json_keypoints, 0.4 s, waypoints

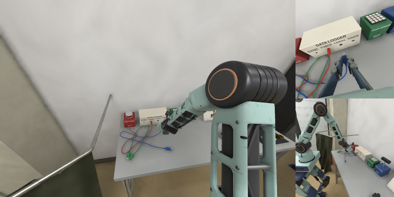R 566 183 72, 65 21 -73, 31 -95 0, 16. Base. Camera 7 155 656, 83 20 -52, 23 -97 0
{"arm": {"points": [488.2, 158.4, 159.6, 560.5, 200.5, 71.8, 571.7, 166.3, 71.9]}, "base": [0.0, 0.0, 0.000]}

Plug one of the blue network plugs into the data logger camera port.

{"arm": {"points": [505.9, 160.0, 149.7, 578.6, 200.9, 62.8, 586.4, 181.5, 62.7]}, "base": [0.0, 0.1, 0.000]}
